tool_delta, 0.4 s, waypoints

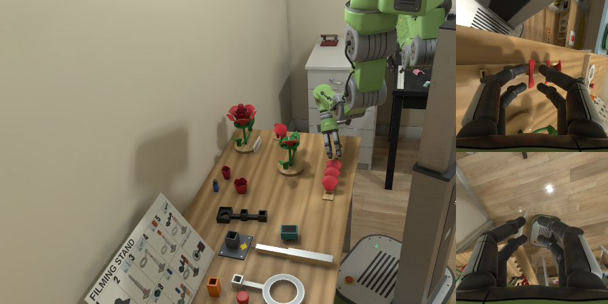R 674 833 1732, 0 100 0, 83 0 -56, 18, tips 18 -17 147, 18 17 147, -18 17 147, -18 -17 147. L 306 1007 1362, 5 76 -64, -27 -61 -75, 18, tips 18 17 146, 18 -17 147, -18 -17 147, -18 17 147. Base. Camera 1094, -8 56 82, 99 14 0

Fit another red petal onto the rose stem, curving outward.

R500500500500500500501i500500500m500500500r500500500 L489505540500500500499t500499500i500501500m500501500r500499500 B500500500
